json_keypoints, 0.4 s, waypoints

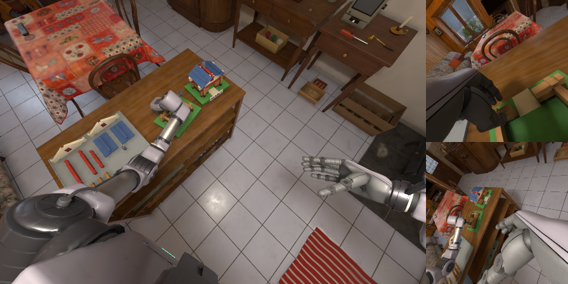R 399 -174 428, -50 80 -33, 77 24 -59, 96, tips 15 -12 123, 26 105 124, 5 106 125, -16 106 122, -40 102 103. L 490 512 92, 1 7 -100, 0 -100 -7, 24, tips 15 -27 124, 22 -66 125, 5 -66 125, -11 -41 63, -27 -38 58. Base. Head 30 69. Camera 209 28 838, 32 18 -93, 50 -87 0
{"right": {"points": [458.5, -270.1, 467.4, 354.1, -187.6, 461.6, 443.9, -160.2, 393.6], "thumb": [15.1, -12.1, 123.1], "index": [25.9, 105.4, 124.4], "middle": [5.0, 106.3, 125.3], "ring": [-16.1, 106.2, 121.7], "little": [-39.7, 102.0, 103.2]}, "left": {"points": [489.0, 502.8, 212.1, 490.4, 489.9, 90.8, 490.4, 533.5, 94.0], "thumb": [15.0, -27.2, 124.2], "index": [22.1, -65.8, 125.3], "middle": [5.0, -66.0, 125.1], "ring": [-11.5, -41.4, 63.1], "little": [-27.1, -37.5, 58.2]}, "base": [0.0, 0.0, 0.000], "head": [0.521, 1.199]}

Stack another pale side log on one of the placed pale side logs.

{"right": {"points": [458.2, -270.2, 467.3, 353.7, -187.6, 461.5, 443.6, -160.2, 393.4], "thumb": [15.0, -12.0, 123.1], "ring": [-16.1, 106.2, 121.8]}, "left": {"points": [403.8, 538.3, 228.7, 407.7, 524.5, 107.5, 395.3, 567.6, 110.5], "thumb": [14.7, -26.4, 124.3], "index": [22.1, -66.3, 125.2], "middle": [5.0, -66.6, 125.1], "ring": [-11.6, -39.9, 65.3], "little": [-27.1, -37.7, 59.3]}, "base": [0.0, 0.1, 0.000]}
